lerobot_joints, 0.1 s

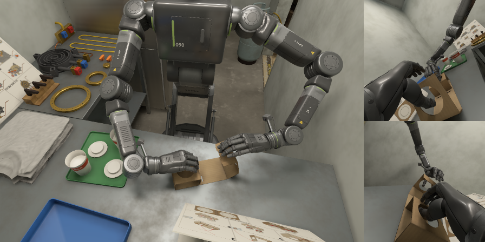R joints 59 9 -71 40 138 -77 -103, 471 59 57, -21 59 -78, -27 73 62, 16, tips 15 31 125, 21 62 125, 4 63 125, -13 63 122, -28 65 109. L joints 44 66 -73 94 0 43 59, 431 193 116, 27 -70 -66, -24 62 -75, 82, tips 15 2 124, 21 -96 125, 4 -95 125, -12 -96 122, -27 -97 106. Torso joints 341. Base. Camera 851 85 763, -64 -10 -76, -15 99 0
{"right_j1.pos": 59.0, "right_j2.pos": 9.1, "right_j3.pos": -70.7, "right_j4.pos": 39.9, "right_j5.pos": 137.9, "right_j6.pos": -77.1, "right_j7.pos": -103.4, "right_grip.pos": 16, "right_thumb_x.pos": 15.5, "right_thumb_y.pos": 31.5, "right_thumb_z.pos": 124.6, "right_index_x.pos": 20.7, "right_index_y.pos": 61.9, "right_index_z.pos": 125.5, "right_middle_x.pos": 4.2, "right_middle_y.pos": 62.5, "right_middle_z.pos": 125.3, "right_ring_x.pos": -12.6, "right_ring_y.pos": 62.7, "right_ring_z.pos": 121.6, "right_little_x.pos": -27.6, "right_little_y.pos": 64.8, "right_little_z.pos": 109.2, "left_j1.pos": 44.4, "left_j2.pos": 66.4, "left_j3.pos": -73.1, "left_j4.pos": 94.1, "left_j5.pos": 0.3, "left_j6.pos": 42.8, "left_j7.pos": 58.6, "left_grip.pos": 86, "left_thumb_x.pos": 15.0, "left_thumb_y.pos": 2.0, "left_thumb_z.pos": 124.2, "left_index_x.pos": 21.2, "left_index_y.pos": -95.5, "left_index_z.pos": 125.3, "left_middle_x.pos": 4.1, "left_middle_y.pos": -95.5, "left_middle_z.pos": 125.2, "left_ring_x.pos": -12.5, "left_ring_y.pos": -95.9, "left_ring_z.pos": 121.7, "left_little_x.pos": -27.5, "left_little_y.pos": -96.7, "left_little_z.pos": 106.3, "t1.pos": 341.3, "forward.pos": 0.0, "left.pos": 0.0, "turn_left.pos": 0.0}

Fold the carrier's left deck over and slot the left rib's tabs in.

{"right_j1.pos": 58.9, "right_j2.pos": 8.8, "right_j3.pos": -71.1, "right_j4.pos": 39.4, "right_j5.pos": 137.4, "right_j6.pos": -77.0, "right_j7.pos": -103.4, "right_grip.pos": 14, "right_thumb_x.pos": 15.3, "right_thumb_y.pos": 31.4, "right_thumb_z.pos": 124.6, "right_index_x.pos": 20.7, "right_index_y.pos": 61.7, "right_index_z.pos": 125.5, "right_middle_x.pos": 4.9, "right_middle_y.pos": 57.1, "right_middle_z.pos": 123.4, "right_ring_x.pos": -12.6, "right_ring_y.pos": 63.0, "right_ring_z.pos": 121.7, "right_little_x.pos": -27.6, "right_little_y.pos": 64.6, "right_little_z.pos": 109.1, "left_j1.pos": 44.4, "left_j2.pos": 66.6, "left_j3.pos": -73.0, "left_j4.pos": 94.0, "left_j5.pos": 0.3, "left_j6.pos": 43.1, "left_j7.pos": 58.6, "left_grip.pos": 86, "left_thumb_x.pos": 15.0, "left_thumb_y.pos": 2.6, "left_thumb_z.pos": 124.1, "left_index_x.pos": 21.3, "left_index_y.pos": -95.7, "left_index_z.pos": 125.3, "left_middle_x.pos": 4.1, "left_middle_y.pos": -95.0, "left_middle_z.pos": 125.2, "left_ring_x.pos": -12.4, "left_ring_y.pos": -96.1, "left_ring_z.pos": 121.7, "left_little_x.pos": -27.5, "left_little_y.pos": -96.8, "left_little_z.pos": 106.3, "t1.pos": 341.1, "forward.pos": 0.0, "left.pos": 0.0, "turn_left.pos": 0.0}
